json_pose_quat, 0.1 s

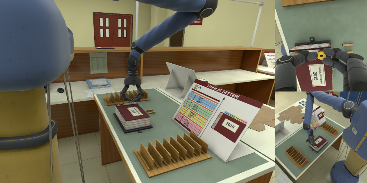R 394 -485 896, 0 0 -100, 10 -99 0, 13, tips 0 -21 158, 15 15 159, -15 15 160. Base. Camera -664 -379 1333, 94 -12 -33, -12 -99 3
{"arm": {"position": [0.394, -0.485, 0.896], "rotation": [0.000, -0.999, -0.052, 0.000], "gripper": 0.013, "thumb": [0.000, -0.021, 0.158], "index": [0.015, 0.015, 0.159], "middle": [-0.015, 0.015, 0.160]}, "base": [0.000, 0.000, 0.000]}

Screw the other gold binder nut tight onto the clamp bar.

{"arm": {"position": [0.393, -0.485, 0.893], "gripper": 0.000, "thumb": [0.000, -0.015, 0.155], "index": [0.015, 0.010, 0.157], "middle": [-0.015, 0.010, 0.157]}}
